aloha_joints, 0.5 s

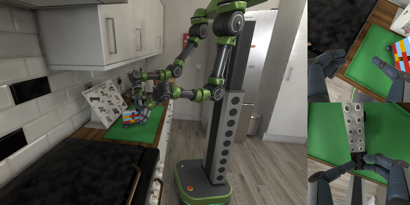R joints -26 32 61 40 -86 99, 582 99 1032, 1 1 -100, 28 -96 -1, 16, tips 0 -15 126, 12 18 129, -12 17 130. L joints 19 0 104 47 -81 68, 580 296 1060, 58 8 -81, 14 -99 0, 60, tips 0 39 137, 12 -38 138, -12 -38 138. Torso joints 823. Base. Camera 557 1092 1460, -8 -93 -35, -100 9 0
[0.338, 0.008, 1.817, 0.814, -1.417, 1.187, 0.47, 0.000, 0.039, 0.137, 0.012, -0.038, 0.138, -0.012, -0.038, 0.138, -0.446, 0.565, 1.071, 0.698, -1.507, 1.733, 0.12, 0.000, -0.015, 0.126, 0.012, 0.018, 0.129, -0.012, 0.017, 0.130, 0.823, 0.000, 0.000, 0.000]

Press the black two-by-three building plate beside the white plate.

[0.339, 0.003, 1.827, 0.814, -1.420, 1.188, 0.48, 0.000, 0.039, 0.137, 0.012, -0.037, 0.138, -0.012, -0.038, 0.138, -0.439, 0.545, 1.117, 0.719, -1.532, 1.748, 0.17, 0.000, -0.017, 0.126, 0.012, 0.019, 0.129, -0.012, 0.018, 0.130, 0.823, 0.000, 0.000, 0.000]
